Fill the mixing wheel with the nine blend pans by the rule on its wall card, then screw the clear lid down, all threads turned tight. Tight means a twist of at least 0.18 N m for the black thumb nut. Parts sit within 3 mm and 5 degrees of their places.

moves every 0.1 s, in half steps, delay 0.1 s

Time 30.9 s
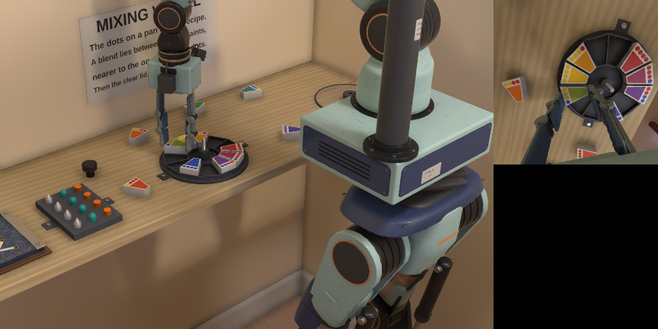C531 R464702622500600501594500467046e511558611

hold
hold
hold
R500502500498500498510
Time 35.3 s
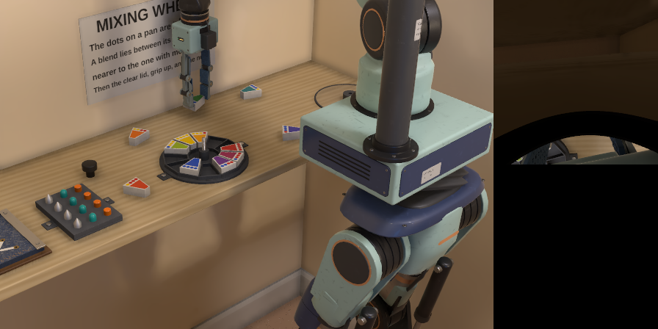C531 R472699675500600500563500577046e532575644

R499440488500504500500
R497466472498508500500
R490488441498520500500
R484498409500530500500
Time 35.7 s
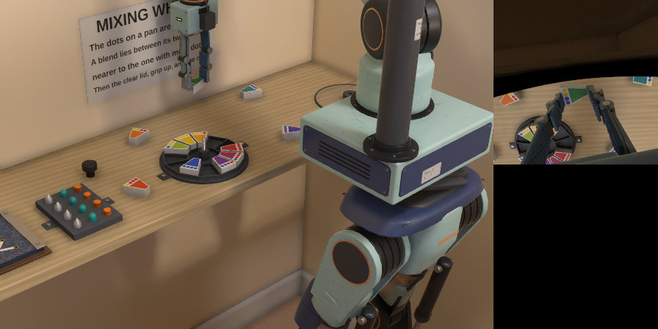C531 R471688670500600500568500574046e536567640

R484500385500536500500
R482500373498542500500
R482502367498544500500
R480508369498542498500e461474440
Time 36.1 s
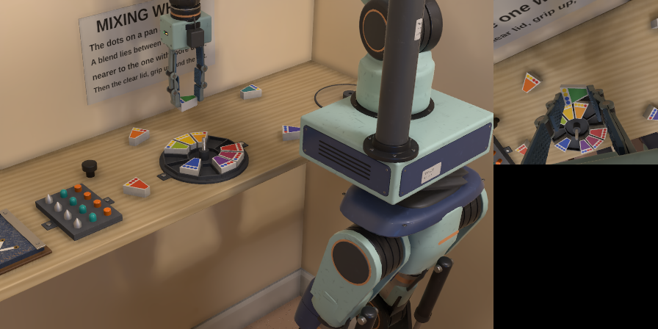C531 R468688645499600501586500551046e529558628

R483524375498542498500
R484538387498538500500
R487538419498528500500
R495528450498516500500
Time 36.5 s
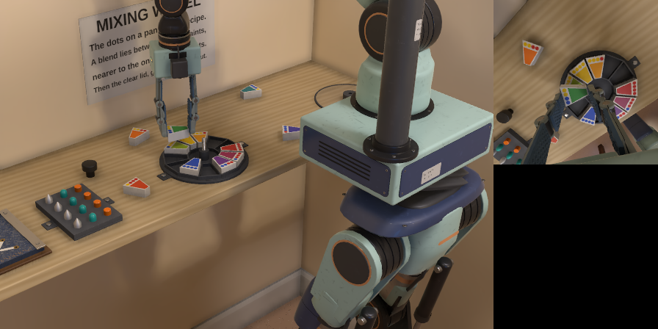C531 R464694619500600501597499524046e519554615

R498516478498508500500
R499504494
hold
hold
R500508500
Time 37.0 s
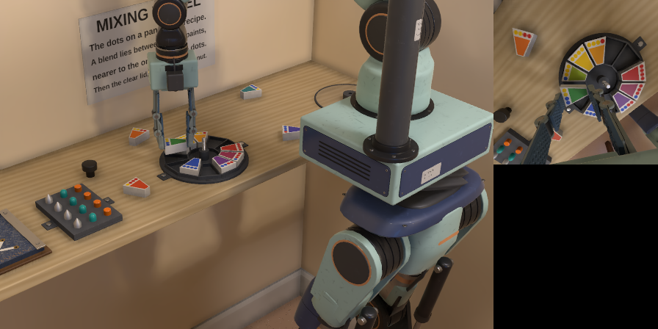C531 R464697615500600500598499518046e515555612

R500516500
R500520500
R500518498
R500516500
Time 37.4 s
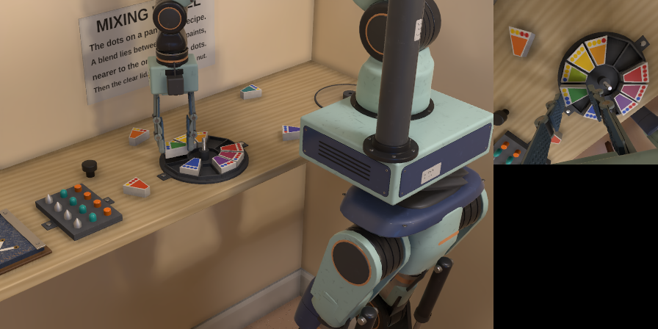C531 R464700615501600500598499518046e513557612

R500514500500500502500
R500512500
R500508500
R500504500
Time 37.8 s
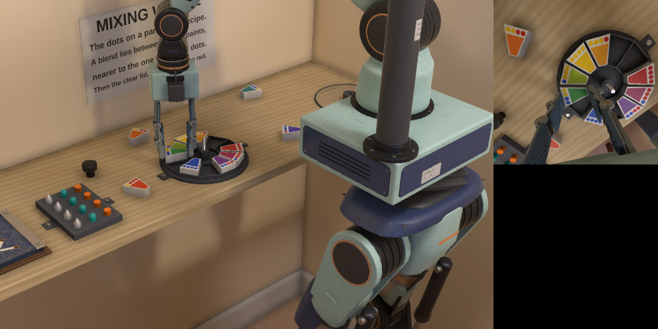C531 R464703615500600500598500518046e511559612

hold
hold
R500500500500500500510
hold
hold
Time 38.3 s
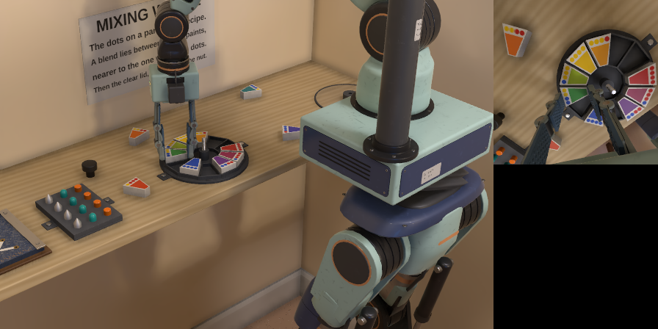C531 R464703615500600500598500518047e511559612

hold
R500490500
R500472500
R500454500500498500500
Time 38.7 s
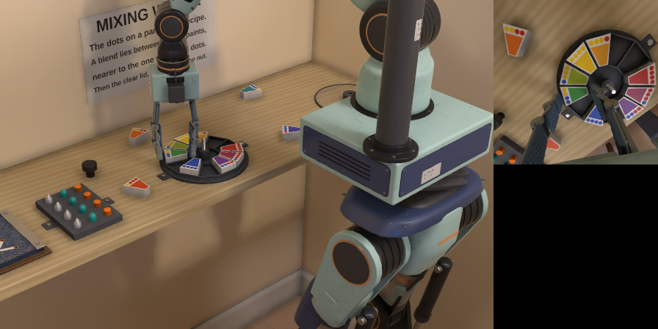C531 R464703615500600500598500518056e511559612

R498444502500496500500
R487454513500484500500
R469476533500462498500e511512531
R452494555500438498500e498538557
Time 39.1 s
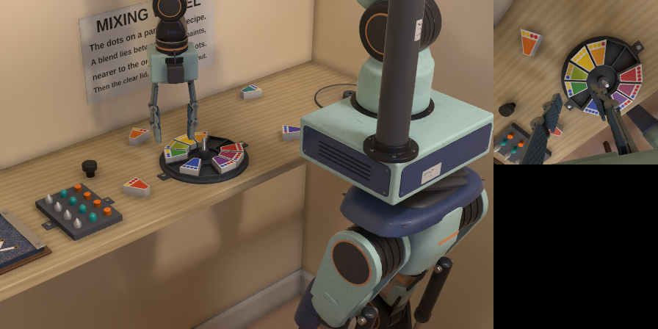C531 R463692616499600500597501524056e518553611

R434500576500416500500e493558569
R427508584502408500500e487572570
R428524582502408500500
R441532567502426502500
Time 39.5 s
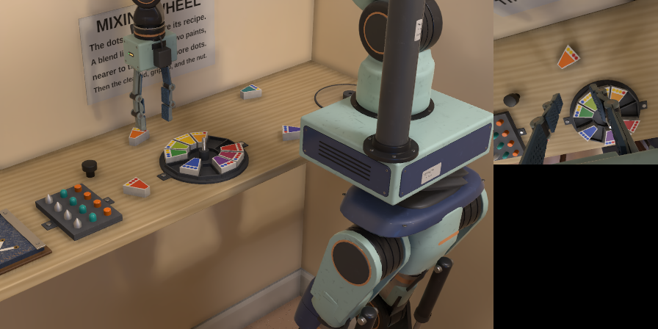C531 R449692631500600500568500573056e516565625

R462532542502452502500
R482520522502474502500
R493510507
R498502502500498502500
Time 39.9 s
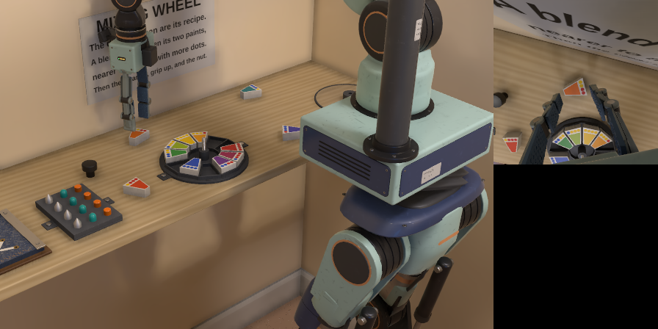C531 R440698641501600500534500594056e512578632

hold
hold
R502504496
R501508494
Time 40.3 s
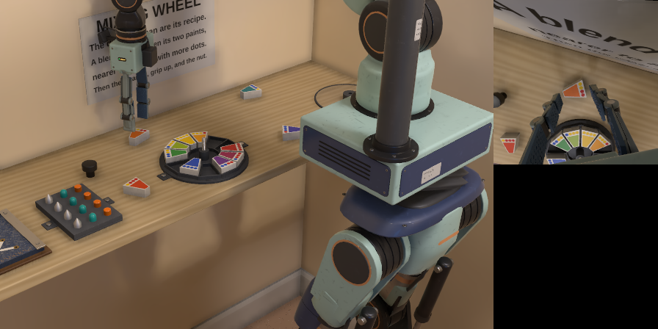C531 R440698641500600500533500594056e512578633

R501514494
R504520496500498500500
R504522498
R500522498
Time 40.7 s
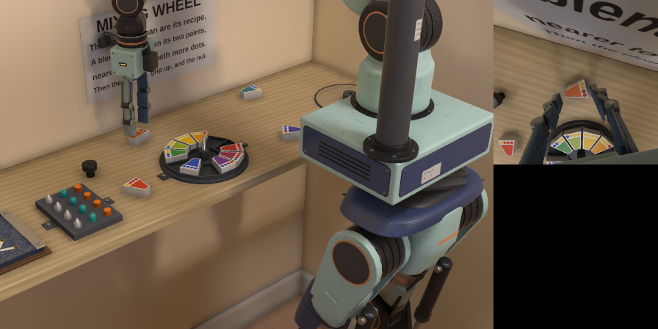C531 R441701640500600500532500595056e511579633

R500518500
R500512500
R500506500
R500502500500500500485
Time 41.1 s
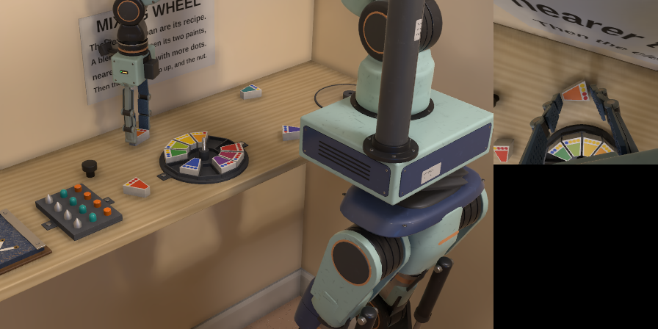C531 R441705640500600500532500595056e510581633

hold
R500500500
hold
R500498500500500500491
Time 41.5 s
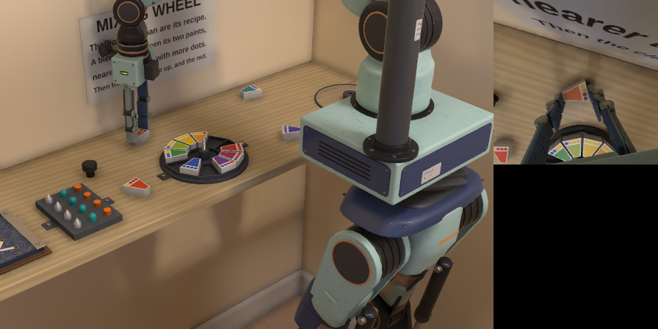C531 R441705640500600500532500595047e510581633

R500482500
R502460500
R512436499
R526424495e540446494
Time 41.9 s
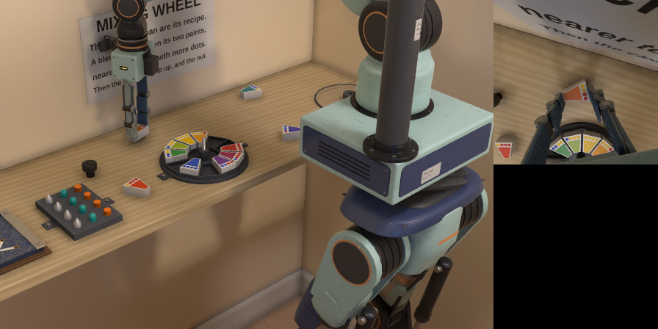C531 R441701640500600500532500595046e511579632

R557440488e554438494
R591466484500502498500e564434493
R614488480e571436490
R624504479e569444489
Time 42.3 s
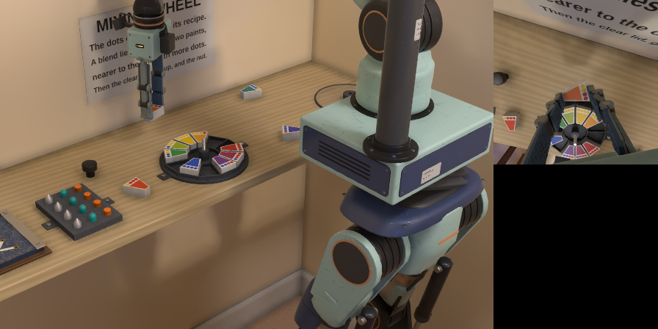C531 R453689638499600501533500594046e523565631

R620524479e555460490
R609538482e538476494
R573540488e516492500
R541530492e502502504
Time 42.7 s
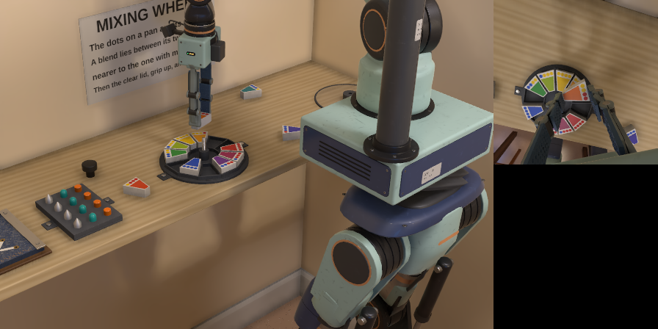C531 R479693633499600500533500594046e535555628

R518516496e498504502
R506506499e498502500
Re498500500
hold
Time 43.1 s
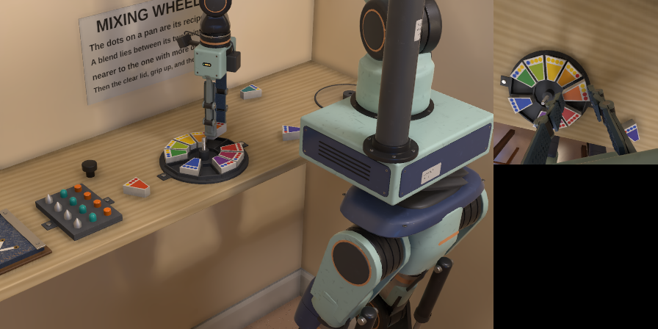C531 R484697632500600500533500594046e535555629

R500502500
R500508498
R502514496
R502518498
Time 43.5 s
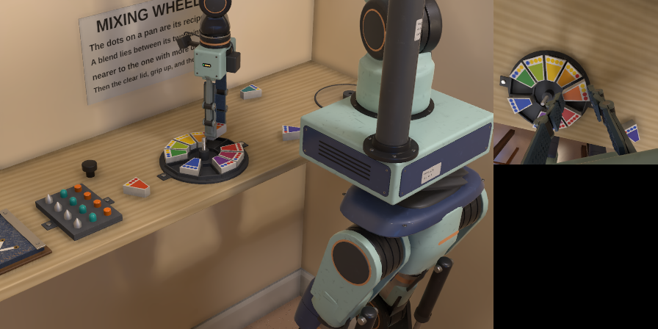C531 R484698632500600500533500594046e535556629

R502518498
R500516500
R498512500
R500510500
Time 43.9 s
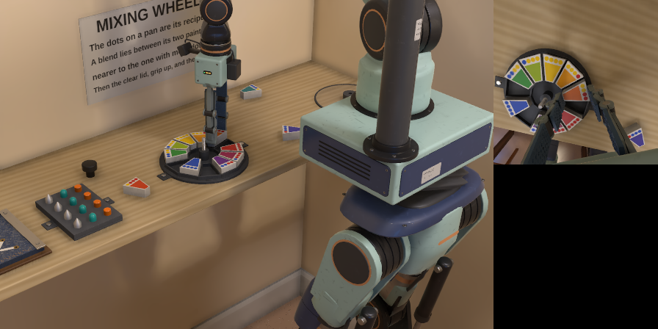C531 R485702632500600500533500594046e532558630

R500510500
hold
hold
hold
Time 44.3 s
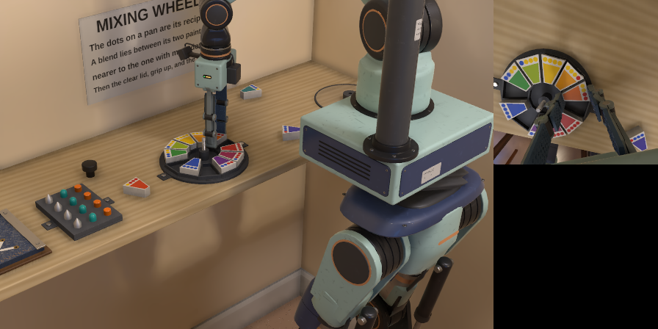C531 R484704632500600500533500594046e531559630

R500500500500500500510
hold
hold
hold
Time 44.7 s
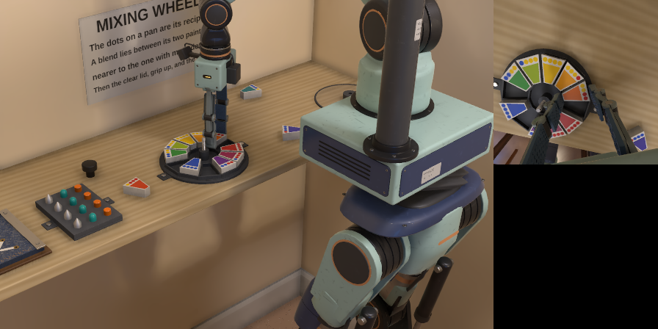C531 R484704632500600500533500594056e531559630

R500490500
R502470500
R502454500
R502444504
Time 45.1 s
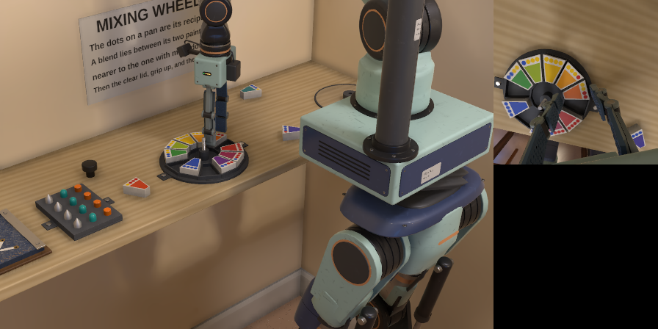C531 R484701632500600500533500594056e533557629

R506454521500506500500
R513476547500512500500e534496512
R522496578500520500500e535512528
R532502607500528500500
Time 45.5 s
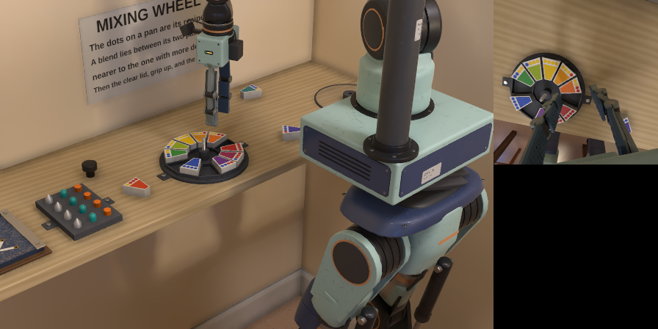C531 R486691637500600501537500593056e540552628

R535500623500532500500
R538498629500534500500
R538500627500532500500
R538500627500532500500
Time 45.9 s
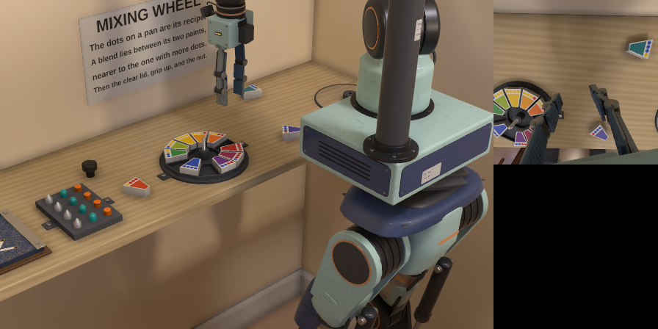C531 R493691662500600500558500582056e548558636

R535508623502532500500e523544542
R535520619502530500500
R528528594502524500500
R519530562502516500500
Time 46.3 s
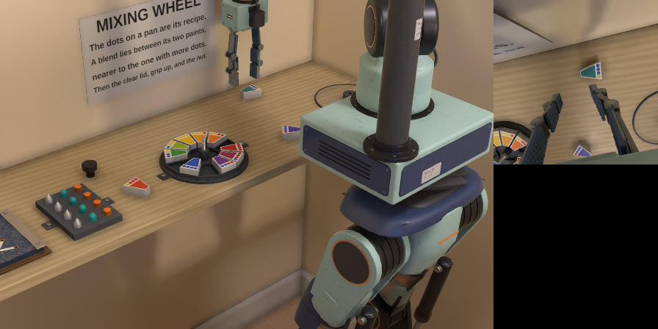C531 R501693689500600499575500566056e553568645

R510522533502510500500
hold
hold
hold
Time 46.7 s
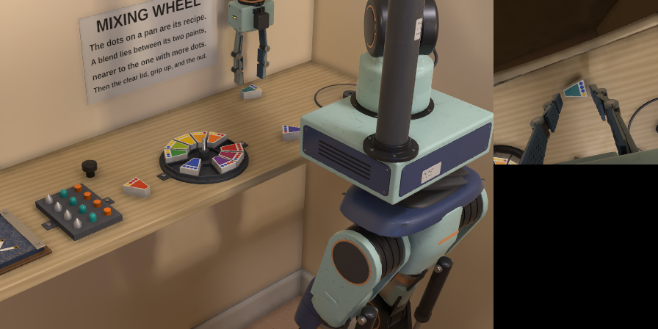C531 R503698698500600499581500559056e553574649

R500500500
R500506500
R498516498502498502500
R498524498
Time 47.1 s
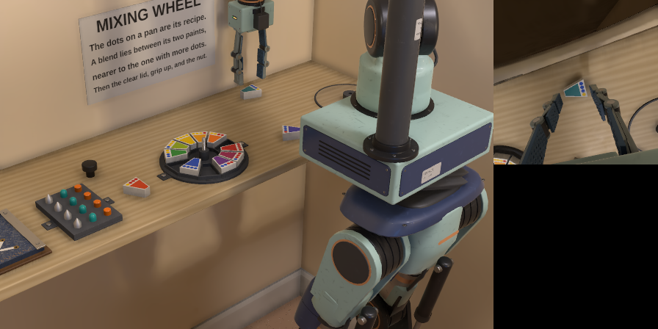C531 R503698698500600500581500559056e553574649

R500526498
R500522500
R500516500
R500508500
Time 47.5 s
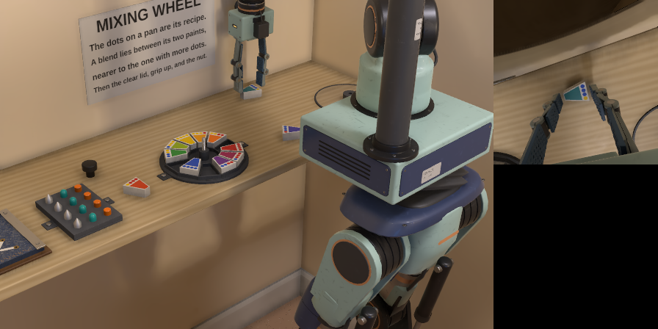C531 R503703698500600501580500560056e552577650

R500504500
R500502500500500500487
hold
hold
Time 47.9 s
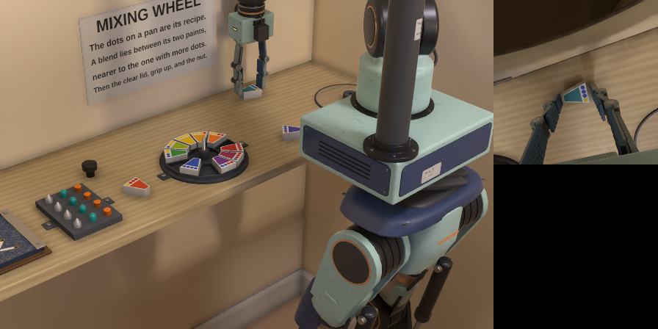C531 R503705698500600501580500560056e551577651

hold
R500490500500500500494
R500472500
R500448498
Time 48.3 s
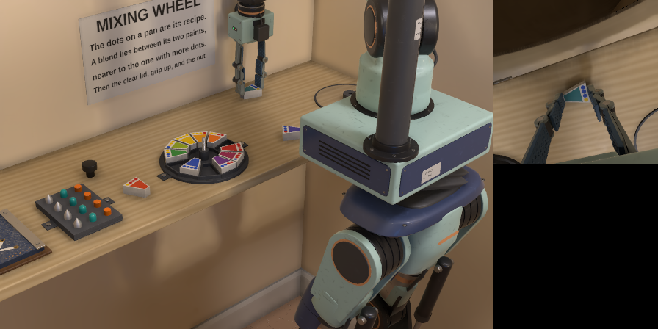C531 R503704698500600501580500560046e552577651

R500428498
R497430492500492498500
R492454481498480498500
R484478460498458498500e513482489
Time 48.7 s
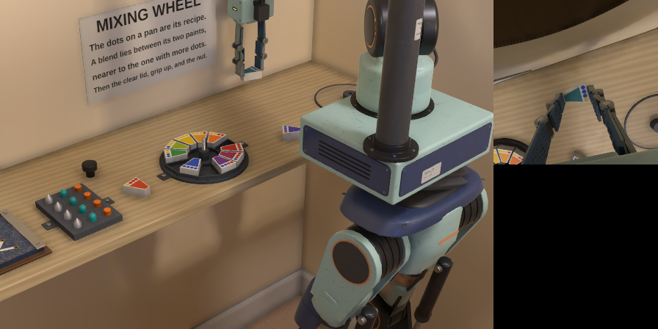C531 R503691697500600501579500562046e553569646

R475494434500432500500e513484489
R465498417502414500500e506482485
R460500406500404498500e501484488
R459502400500400498500e497488492
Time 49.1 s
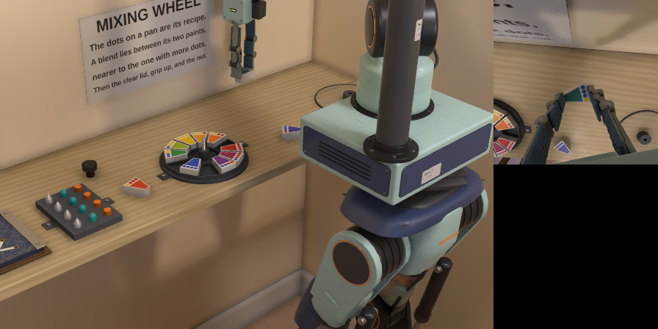C531 R498688684500600501542499591046e555565643

R459502400500398500500
R459500400498398500500
R459500402498400498500
R459502400500398498500e484506502
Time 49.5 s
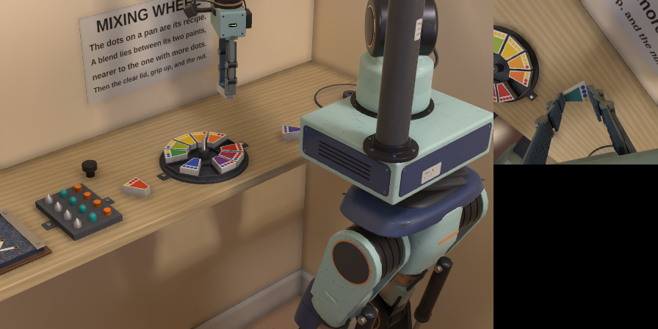C531 R489688662500600501467499594046e554562641

R459502400500398500500e480510504
R459500400500398500500e474512505
R459500402500398498500e468516505
R459500400500398498500e462520506
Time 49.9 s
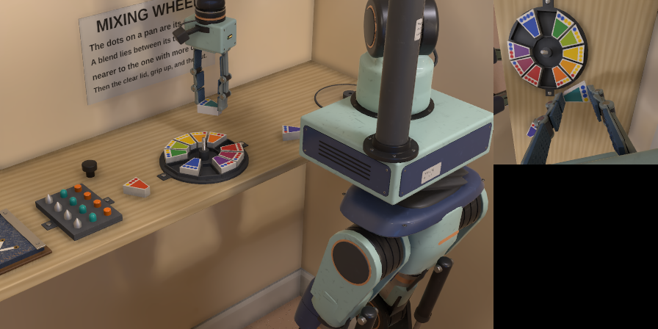C531 R480688640500600501410499543046e549563641

R457502398498396500500e458522504
R462502406500402500500e454524503
R465504413500412500500e454526503
R472516431500430500500e456528503
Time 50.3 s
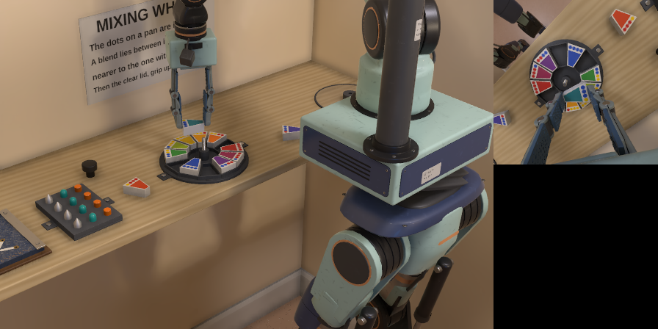C531 R472688619500600501405501468046e540568642

R483534456498454500500
R492540479498478500500
R497534494
R500522500
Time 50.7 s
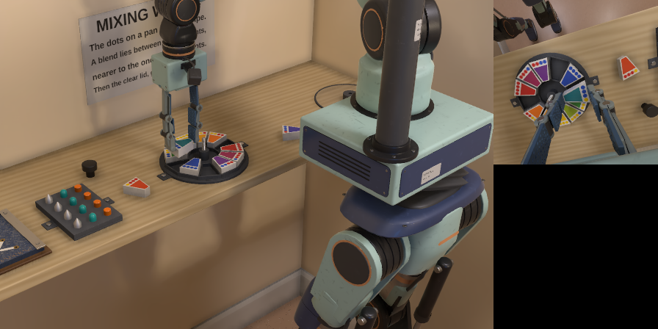C531 R468694608501600500424501435046e531574643

R500510500
hold
hold
hold
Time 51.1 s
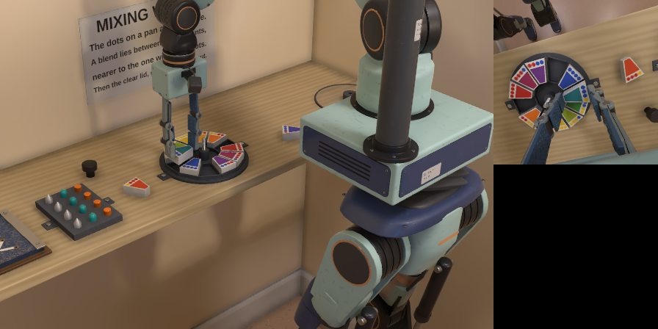C531 R467697608500600500424500435046e530576643

R498506502
R496512504
R498514502
R500512502
R500512502
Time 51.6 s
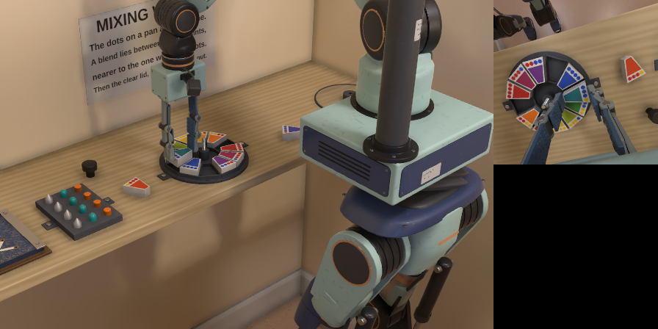C531 R467699609500600500424500435046e529577643

R498510500
R498508500
R500506500
hold
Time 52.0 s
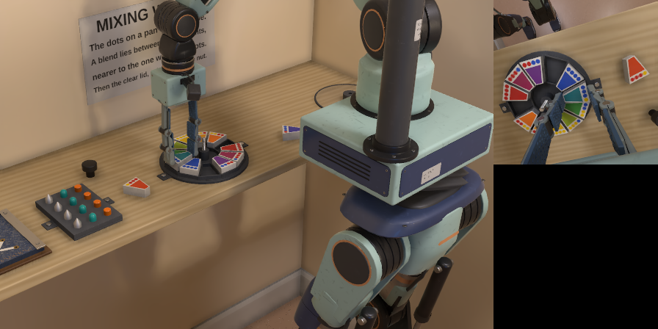C531 R467701609500600500424500435046e528578643

R500502502
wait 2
R500502502500500502510
hold
R500502500
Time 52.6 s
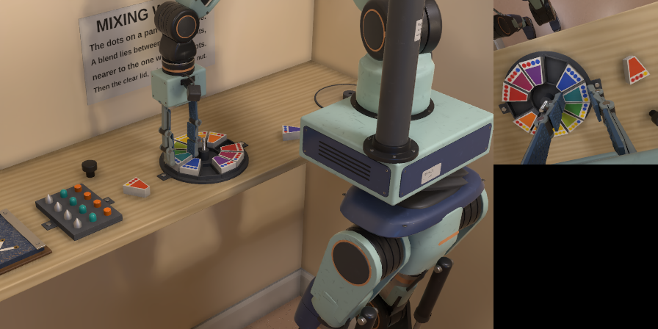C531 R467702609500600500424500435049e528578643

hold
R500490498
R500472500
R498456496500506500500e513478495
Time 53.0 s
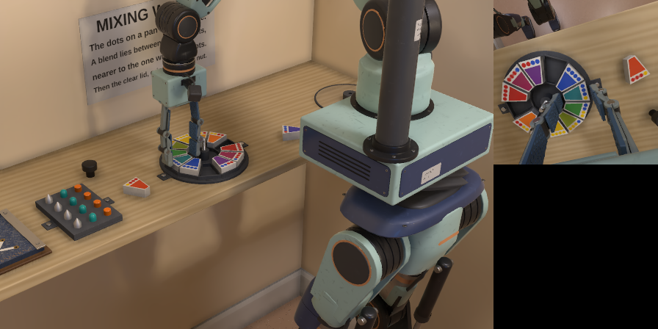C531 R467701609499600500424500435056e528578643

R491450487500520500500e507476489
R477464474500542498500
R461484458500566498500
R450496447498588500500
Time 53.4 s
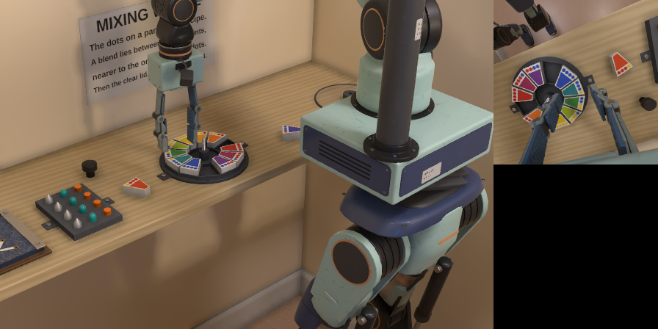C531 R465692606500600500414500448056e529573640

R447500441498598500500
R447506441498598500500e436498449
R450520443500592500500e437508452
R459528454500574502500
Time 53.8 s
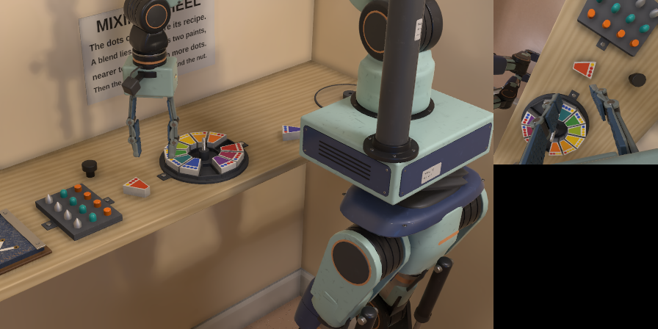C531 R453692594500600500401500517056e515571629

R473528469498550502500
R486522485498528502500
R494510497500512502500
R500502498500502500500
